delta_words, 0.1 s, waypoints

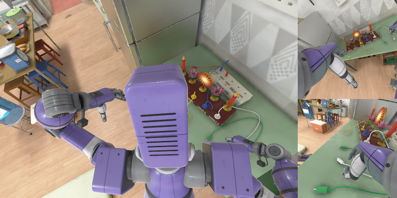R 306 891 155, -35 92 -17, -45 -1 89, 14, tips 17 27 106, 17 68 108, 6 44 74, -10 40 65. L -228 495 260, 0 100 0, -64 0 -77, 96, tips 15 12 123, 21 -106 124, 4 -106 125, -13 -107 122. Base. Camera 924, -14 85 50, 99 17 0

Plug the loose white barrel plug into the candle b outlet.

R left 20 down 5 ccw 6 close 1t500500500i500501500m500500499r500500499 L right 0 tipaway 0 B501500500
